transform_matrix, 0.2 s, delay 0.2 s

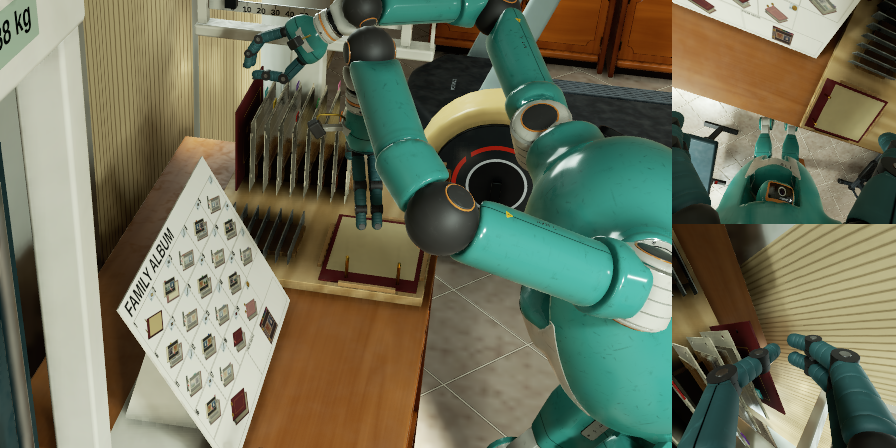R 567 -487 271, 79 -20 -58, 49 -37 79, 7, tips 0 -13 146, 12 12 146, -12 12 146. L 439 -22 266, 0 0 -100, 0 -100 0, 126, tips 0 102 125, 12 -102 129, -12 -102 129. Base. Camera 691 1389 1104, -13 -84 -53, -99 12 5
right matrix: 0.376 0.486 0.789 0.567 0.906 -0.372 -0.203 -0.487 0.195 0.791 -0.580 0.271; gripper: 0.007; thumb: 0.000 -0.013 0.146; index: 0.012 0.012 0.146; middle: -0.012 0.012 0.146
left matrix: 1.000 0.000 0.004 0.439 0.000 -1.000 -0.003 -0.022 0.004 0.003 -1.000 0.266; gripper: 0.126; thumb: 0.000 0.102 0.125; index: 0.012 -0.102 0.129; middle: -0.012 -0.102 0.129
base: 0.000 0.000 0.000

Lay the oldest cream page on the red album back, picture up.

right matrix: 0.483 0.699 0.528 0.538 0.874 -0.428 -0.232 -0.511 0.064 0.573 -0.817 0.241; gripper: 0.008; index: 0.012 0.012 0.147; middle: -0.012 0.012 0.147
left matrix: 1.000 0.000 0.004 0.439 0.000 -1.000 -0.003 -0.023 0.004 0.003 -1.000 0.267; thumb: 0.000 0.102 0.126
